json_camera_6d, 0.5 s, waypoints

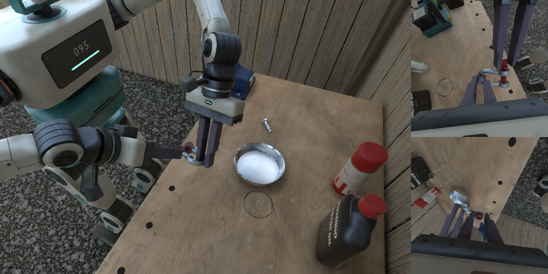R -84 38 595, 57 11 82, -81 -14 58, 29. L -2 56 596, -14 90 42, -80 -36 49, 16. Camera 641, -1 -65 -76
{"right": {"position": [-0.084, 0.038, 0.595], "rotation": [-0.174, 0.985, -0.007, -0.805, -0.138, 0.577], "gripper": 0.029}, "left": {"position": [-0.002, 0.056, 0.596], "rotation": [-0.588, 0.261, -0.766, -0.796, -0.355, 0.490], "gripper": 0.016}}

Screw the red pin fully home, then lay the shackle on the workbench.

{"right": {"position": [-0.084, 0.040, 0.596], "rotation": [0.039, 0.980, 0.195, -0.787, -0.090, 0.611], "gripper": 0.029}, "left": {"position": [-0.002, 0.055, 0.595], "rotation": [-0.586, 0.260, -0.767, -0.797, -0.358, 0.487], "gripper": 0.000}}
